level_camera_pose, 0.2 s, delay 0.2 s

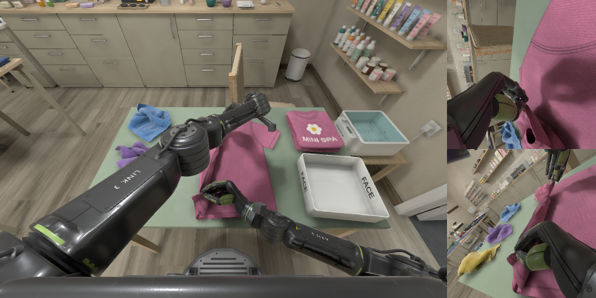R -57 525 222, -97 25 1, 1 1 100, 0, tips 15 46 121, 22 57 125, 4 57 124, -12 53 122, -27 54 109. L 20 517 535, -64 77 1, -24 -18 -95, 0, tips 16 -51 119, 22 -56 124, 4 -57 124, -12 -53 121, -28 -55 109. Base. Head 0 52. Camera 580, 0 79 62, 100 0 0
R486631305403525501501501600000t500500500i500500500m500500500r500500500l500500500 L505629384436577501476482405000t500500500i500500500m500500500r500500500l500500500 B500500500 E500500

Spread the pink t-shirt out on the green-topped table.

R489632305403525501501501600040t500470503i498520500m500519501r500518500l499523500 L505630383436577501476482405036t499533506i499481501m500486501r500481501l500481500
